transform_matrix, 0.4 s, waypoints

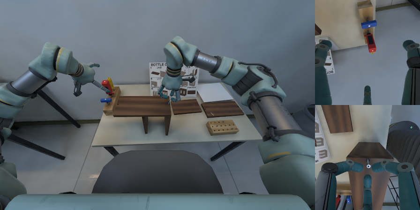R 497 -64 292, 2 1 -100, -88 47 -1, 22, tips 0 -19 133, 16 9 132, -16 10 133. L 575 342 341, 60 10 -80, -36 92 -15, 142, tips 0 89 143, 77 -44 143, -76 -44 143. Base. Head 0 49. Camera 105 2 687, 66 0 -76, 0 -100 0
right matrix: -0.466 -0.885 0.016 0.497 -0.885 0.466 0.005 -0.064 -0.012 -0.012 -1.000 0.292; gripper: 0.022; thumb: 0.000 -0.019 0.133; index: 0.016 0.009 0.132; middle: -0.016 0.010 0.133
left matrix: -0.716 -0.360 0.598 0.575 -0.379 0.920 0.101 0.342 -0.586 -0.155 -0.795 0.341; gripper: 0.142; thumb: 0.000 0.089 0.143; index: 0.077 -0.044 0.143; middle: -0.076 -0.044 0.143
base: 0.000 0.000 0.000
head: 0.001 0.852

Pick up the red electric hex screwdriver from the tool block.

right matrix: -0.427 -0.862 0.272 0.518 -0.860 0.480 0.172 -0.220 -0.279 -0.161 -0.947 0.332; gripper: 0.021; middle: -0.016 0.009 0.133
left matrix: -0.716 -0.360 0.598 0.574 -0.378 0.920 0.101 0.341 -0.587 -0.154 -0.795 0.341; index: 0.077 -0.045 0.143
